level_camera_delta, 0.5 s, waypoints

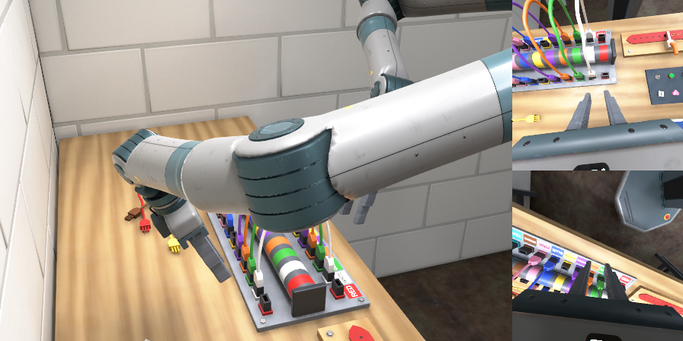R 197 615 977, -26 96 -14, 56 3 -83, 32. L -71 600 780, 40 90 14, 35 -1 -94, 32. Base. Camera 710, 0 46 89, 100 1 0

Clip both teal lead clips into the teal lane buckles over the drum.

R481490624534457463500 L492492486499487503500 B500500500
